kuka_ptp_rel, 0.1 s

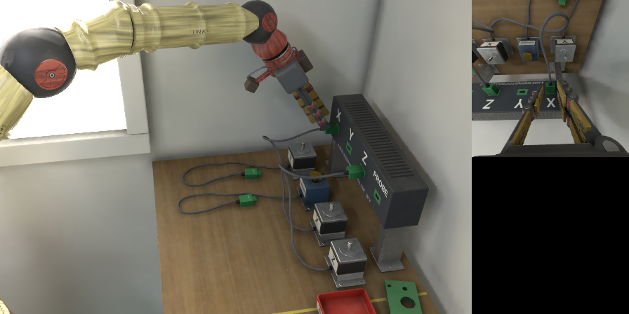R joints -36 34 13 53 -19 50 34, 782 454 182, 54 8 -84, -17 99 -1, 32. Torso joints 76. Camera 580 -515 812, 1 79 -61, 100 -1 1

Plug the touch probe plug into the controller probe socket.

PTP_REL {A1 -0.43, A2 -3.58, A3 1.24, A4 3.48, A5 -0.57, A6 -0.93, A7 1.02}
GRIP(43.9)
